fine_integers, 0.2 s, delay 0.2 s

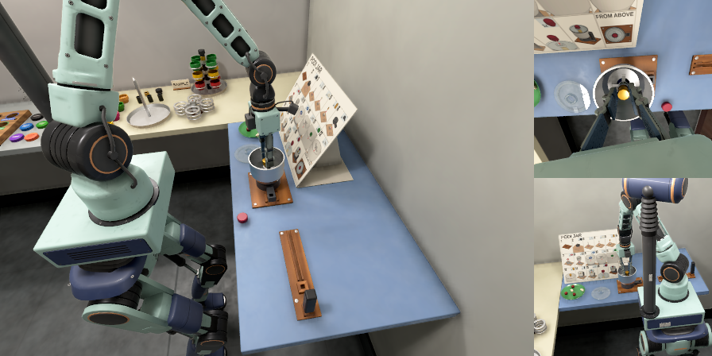R 378 195 918, 1 1 -100, 21 -98 0, 25. Base. Camera 320 -415 1435, 6 71 -70, 99 -14 -5
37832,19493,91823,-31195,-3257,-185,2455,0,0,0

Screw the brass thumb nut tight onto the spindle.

37559,19374,91722,-31241,3015,-22,1302,-20,-3,-2
